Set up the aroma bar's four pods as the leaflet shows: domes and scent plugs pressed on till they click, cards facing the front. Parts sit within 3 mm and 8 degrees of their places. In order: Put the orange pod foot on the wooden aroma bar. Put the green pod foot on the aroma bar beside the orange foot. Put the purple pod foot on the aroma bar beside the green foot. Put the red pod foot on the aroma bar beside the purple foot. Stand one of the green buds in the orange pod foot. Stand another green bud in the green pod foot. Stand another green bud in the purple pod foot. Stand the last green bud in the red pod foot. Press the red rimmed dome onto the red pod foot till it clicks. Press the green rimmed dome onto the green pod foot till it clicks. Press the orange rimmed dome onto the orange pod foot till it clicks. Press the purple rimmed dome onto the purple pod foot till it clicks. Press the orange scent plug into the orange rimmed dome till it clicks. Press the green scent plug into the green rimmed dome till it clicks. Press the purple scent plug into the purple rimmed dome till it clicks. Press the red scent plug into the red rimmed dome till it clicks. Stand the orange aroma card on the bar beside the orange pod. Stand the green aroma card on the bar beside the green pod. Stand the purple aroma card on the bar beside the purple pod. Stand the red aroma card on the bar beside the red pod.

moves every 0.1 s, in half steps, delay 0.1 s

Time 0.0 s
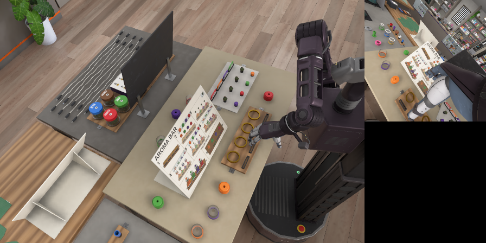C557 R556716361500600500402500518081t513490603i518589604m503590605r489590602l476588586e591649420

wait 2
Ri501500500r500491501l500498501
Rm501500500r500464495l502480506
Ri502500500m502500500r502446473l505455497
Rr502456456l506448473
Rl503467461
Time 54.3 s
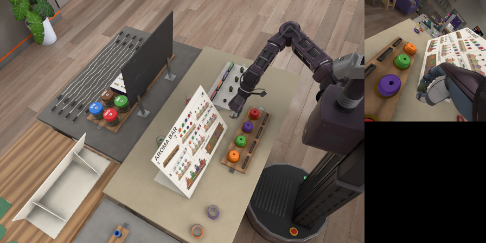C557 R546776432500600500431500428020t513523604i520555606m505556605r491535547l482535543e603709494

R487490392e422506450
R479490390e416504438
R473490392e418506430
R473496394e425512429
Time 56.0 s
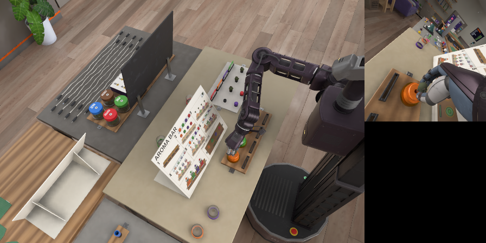C557 R538781387500600499430499428020t513523604i520555606m505556605r491535547l482535543e572718467

R501518498
R501520498
hold
hold
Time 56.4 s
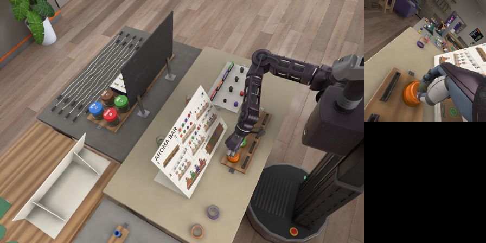C557 R538784387499600498430498428020t513523604i520554606m505556605r491535547l482535543e572721467

hold
Rt500505499i500498499m500498499
Rt501500500i500499500m500499500
Rt500498500i500502500m500502500
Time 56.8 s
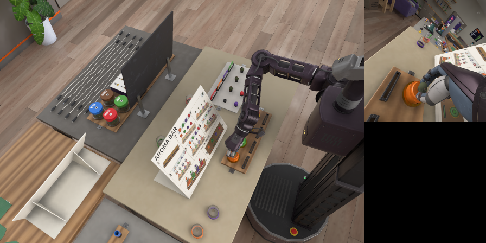C557 R538784387499600498430498428020t513522604i520555605m505556605r491535547l482535543e572722467

Rt500496500i500504500m500504500
Rt500496500i500505500m500505500
Ri500505500m500503500r500500501l500500501
Rt500499500r500499503l500499503
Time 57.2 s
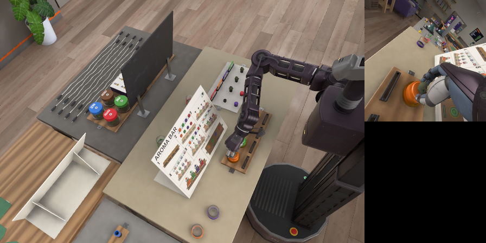C557 R538784387499600498430498428029t513518605i520559606m505560605r491535547l482535543e572722467

hold
R501488498t499500500r500499506l501498504
R501464498l500500503
R502448519t499497500i500502500m500503500
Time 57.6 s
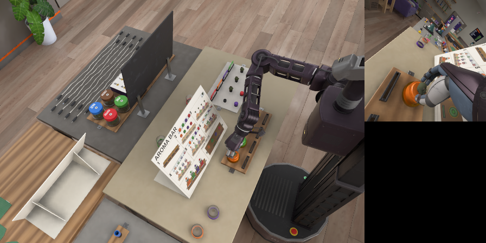C557 R538783387499600498430498428031t513518605i520561606m505561605r491534552l482533547e572721467

R507446552r500500502l500500501
R510460582t500498500l500500501e552454562
R511482603e565462568
R511498607501500498500e570478566
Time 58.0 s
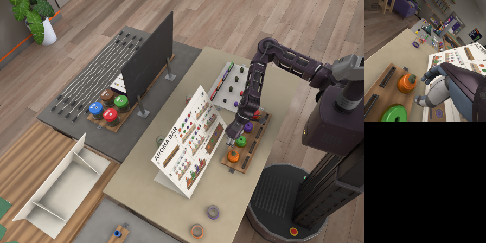C557 R539773399499600498430498428036t512515605i520563606m506563605r491534555l481534549e578712475

R510504611l501500501e575484562
R511506609e577484556
R511504609
R512504610l500499501
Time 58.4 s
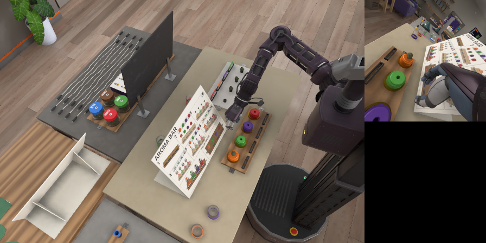C557 R540775422500600498430498428036t512515605i520563606m506564605r491534555l482534550e593708488

R511506609503500499500
R511506609
R511506609
R511504609
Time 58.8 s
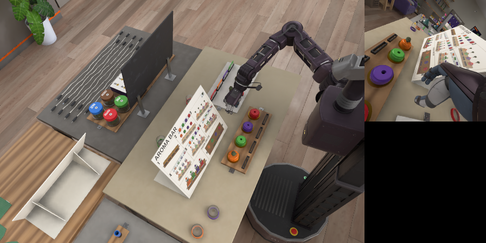C557 R542776446500600499430499429036t512515605i520563606m506564605r491534555l482533550e608710497

R510504611e552520516
R512504610e541514511
R511506609
R511510607503500499500
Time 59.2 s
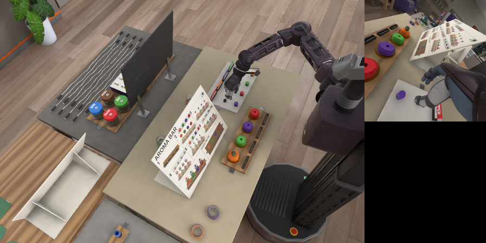C557 R544777469500600499430499428036t512515605i520563606m506564605r491534555l482533550e620714501

R510518606
R508528586
R506538549
R501532521
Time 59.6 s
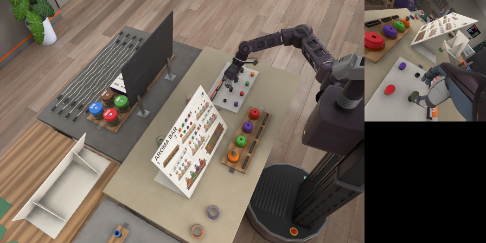C557 R545781489500600499430499429036t512515605i520563606m506564605r491534555l482533550e623719501

R500518504
hold
hold
hold
hold
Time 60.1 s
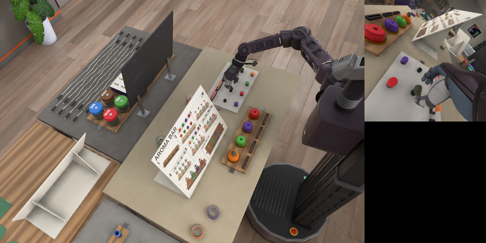C557 R545785490500600500430500428036t512515605i520563606m506564605r491534555l482533550e622721501

R499512497t500503500i500498500m500499500
R499524497t501508499i500495499m500497499r500500499l501500498
R499530497t500503500i500498500m500499500r501500500l501500500e490508498
R499526497t500506499i500496499m500497500r500500499l500500499
R501516498t500497500i500501500m500499501r500500501l500500501
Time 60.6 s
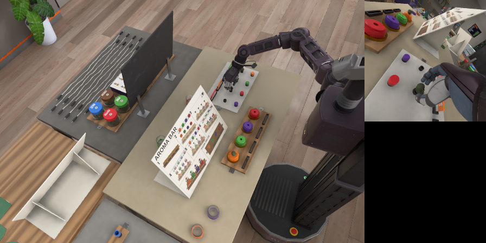C557 R545789490500600500430500428028t513520604i520560605m505562604r492534555l482533549e621723501

hold
R501498498
Rt500503500i500496500m500495500
hold
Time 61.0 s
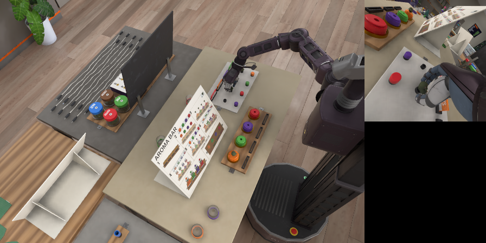C557 R545791490500600500430500428030t513518604i520560605m505561605r492534556l482533550e620723500

Rm500495500
Rt500503500i500496500m500496500
Rt500501500i500499500m500499499
Rt500505499i500498500m500497499r500500499l500500499
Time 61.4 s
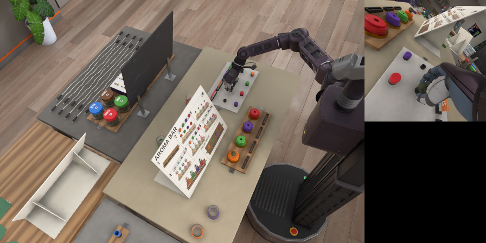C557 R545791490500600500430500428023t513521604i520556605m505556606r492534556l482533550e620723500

Rt500510498i499497499m500496498r500500497l501500498
hold
Rt501510498i499495499m499494498l501500498
Rr500500498l500500498
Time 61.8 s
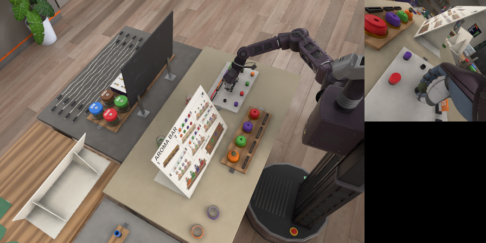C557 R545791490500600500430500428020t513523604i520556605m506556605r492534553l483533549e620723500

Ri500494499r500500498l500500498
Rr500500498l500500498
hold
Rr500500498l500500498
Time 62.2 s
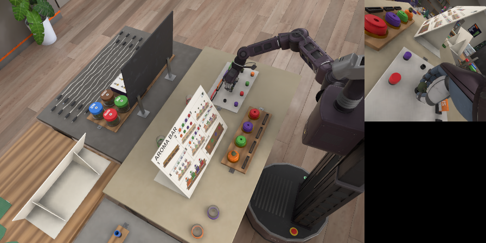C557 R545791490500600500430500428020t513523604i520555605m505555605r492533551l482533546e620723500

R502486496
R502462496
R501444474r500501498l500501499
R500442438
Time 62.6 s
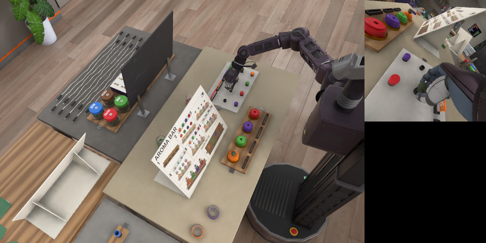C557 R545788490500600500430500428019t513523604i520555605m505554605r492533549l482533545e621722501

R502454406
R503472391
R502484384
R503488382t500510497m501496499r499501499l500501499e472470493
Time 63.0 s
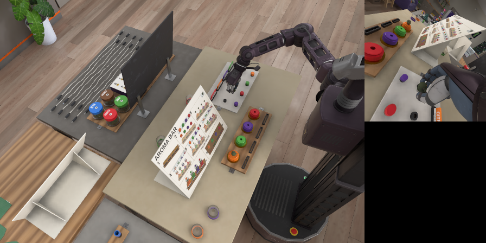C557 R546779474500600500430500429019t513523604i520555605m505554605r492534548l482534544e623717501

R504488383e460466490
R503488382e455468488
R503490380
R504490383
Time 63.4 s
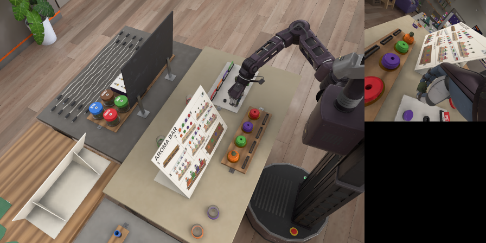C557 R547776450500600500430500428019t513523604i521555605m506555605r491535547l482535543e616711499

R504488383
R503488382
R502494384500500500500
R504504385
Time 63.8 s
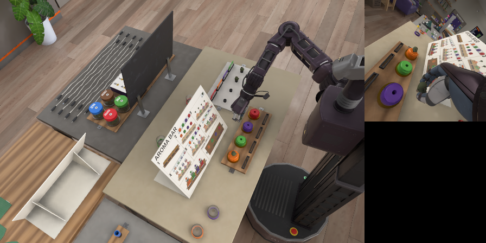C557 R548774426500600500430500428019t512523604i521555605m506555605r491535547l482535543e601708493

R503518404t502509498i498494498r500501500
R501532441
R501532474e480528486
R502520492
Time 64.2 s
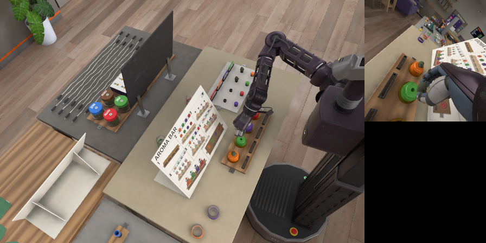C557 R549778408500600501430501428020t513523604i520555605m506555605r491536547l482535543e588714485

Rt500506499i499496499m500497499
hold
hold
Rm500498499r500500501l500500501
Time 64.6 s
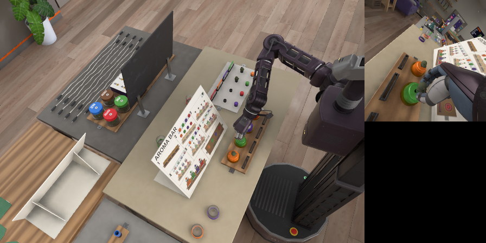C557 R549780407500600500430500428020t513522604i520555605m506554605r491536547l482535543e587716484

hold
hold
R501504498
R499510497501500498500
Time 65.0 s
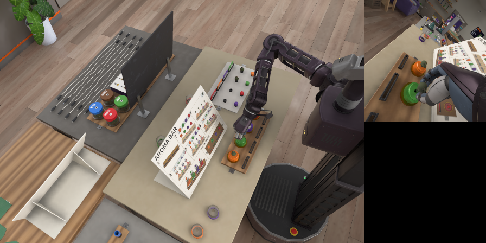C557 R549780407500600500430500428020t513522604i520555605m506555605r491536548l481535544e587716484

R499514497
R501514498
R501514498
R501514498
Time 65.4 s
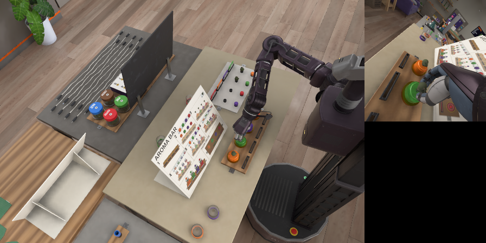C557 R549783407501600500430501428020t513522604i520555605m506555605r491536548l481535544e586718484

hold
hold
R501500498
hold
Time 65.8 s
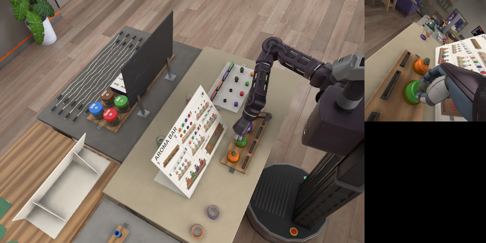C557 R549784407501600500430501428020t513522604i520555605m506555605r491536548l481535544e586719484

hold
Rt500504500i500498500m500499500
Rt500499500i500499500m500499500
Rt500498500i500502500m500502500
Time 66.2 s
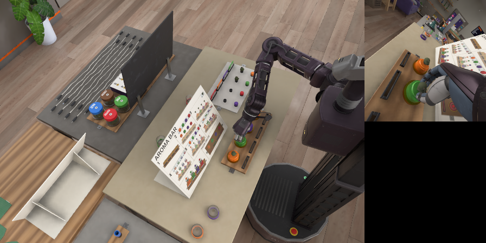C557 R549784407501600500430501428021t513522605i520556606m506555605r491536548l481535544e586719484

Rt500496500i500504500m500504500
Rt500496500i500504500m500505500
Rt500498500i500503500m500504500r500500501l500500501
Ri500502500m500503500r500498503
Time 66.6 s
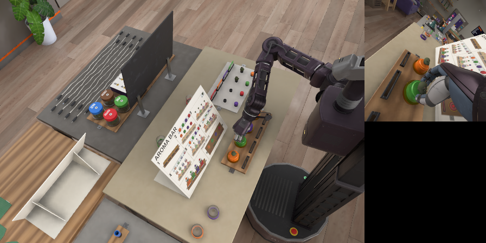C557 R549785407501600500430501428029t513518605i520559606m506559605r491536548l481535544e586719484

Rr500499503l501498503
R501486498l501499503
R501464498r500500502
R501450516500500500500t500497500i500503500m500502500l500500501
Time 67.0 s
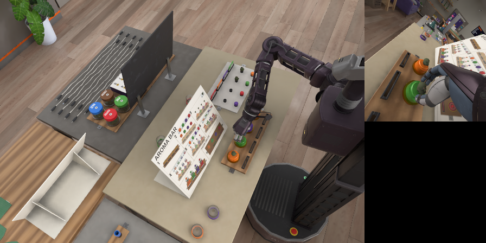C557 R549783407501600500430501428031t513518605i520561606m506561605r491535551l482533547e586719484

R505448546r500500502l500500501
R507460579l500500501
R509480597r500500502l500500501e581462545
R510496606l500500501e586476543
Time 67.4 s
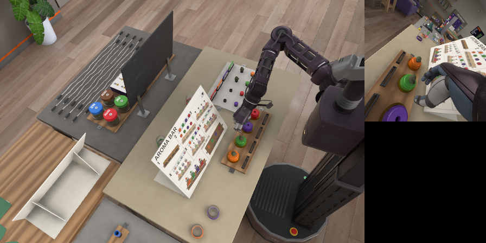C557 R549774419501600500430501428036t513515605i520564606m506563605r491534553l482534548e595710489

R510504606e584490537
R508506605r500500501e579502530
R510506606l501500501e577510525
R509504608e574516522
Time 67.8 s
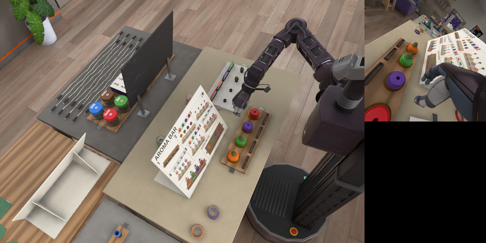C557 R551774441501600500430500428036t513515605i520564606m506563605r491534555l482533549e612707498

R509504608
R509504608l500499501
R509506608
R509506608
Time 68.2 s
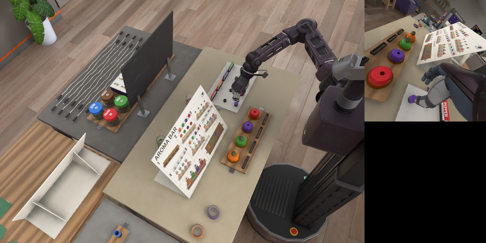C557 R552775464501600500430500428036t513515605i520564606m506563605r491534555l482533550e625711501

R510504606
R510504606502500501500e517510501
R511506609e506506501
R509510608e496510500
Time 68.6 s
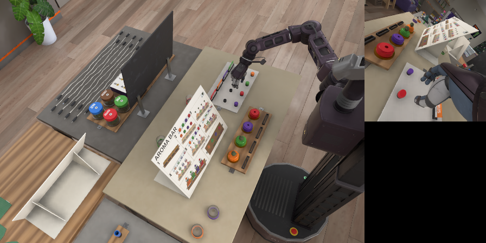C557 R554777487501600500430500428036t513515605i520564606m506563605r491534555l482532551e631715502

R509520604e482516500
R506530580502500501500
R504536548
R502532519
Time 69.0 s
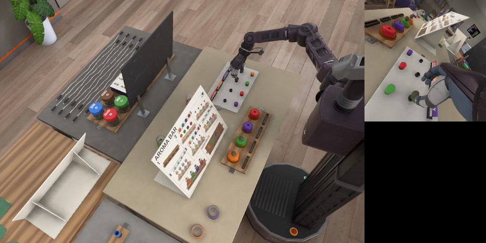C557 R555781506500600499430500428036t513515605i520564606m506563605r491534555l482532551e629718502

hold
R501504498
hold
hold
hold
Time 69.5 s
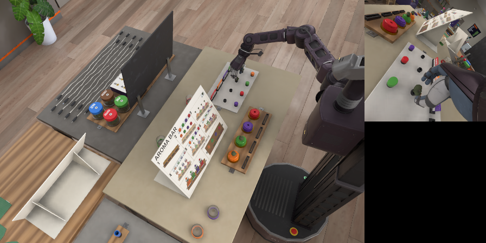C557 R555785508500600500430500428036t513515605i520564606m506563605r491534555l482532551e627720502

R499512497t500504499i500498499m500498499l500500499
R497524496t500509499i500495499m500496499r500500498l501500498
R497528496t500503500i500498500m500498500r500499500l501500500
R499524497t500505500i500497500m500497500r500500499l500501499
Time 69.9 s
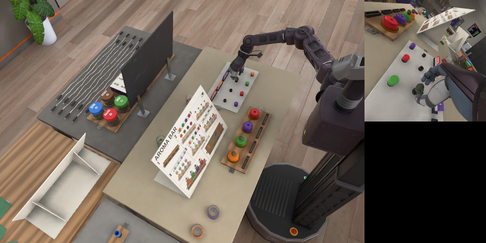C557 R555788508500600500430500428028t513520604i520561605m506561605r492534554l482532549e626721502

R502516496t500497501i500501501m500501501r500500501l500500501
Rt500497500i500501500m500501500
hold
R501498498t500505500i500494500m500495500
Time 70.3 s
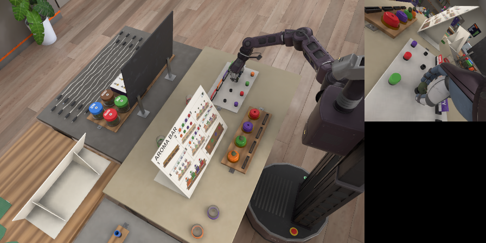C557 R555791508500600500430500428030t513519604i520561605m506561605r492534555l482533550e625723501

Rt500505500i500495500m500495500
Ri500495500m500495500
Rt500501500i500499500m500499500
Rt500505499i500498499m500498499l500500499
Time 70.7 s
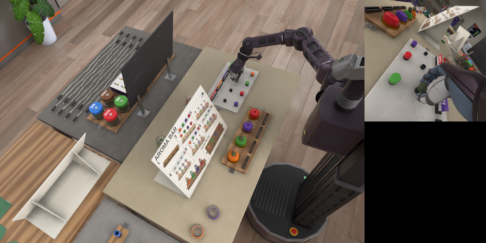C557 R555791508500600500430500428022t513522605i520556605m506557605r492534555l482532550e625723501

Rt501510498i499496499m500496499r500500497l500500498
Rt501511497i499495499m499495498l501500498
Ri499495499l501500498
Ri499494499m500494498r500500498l501501498
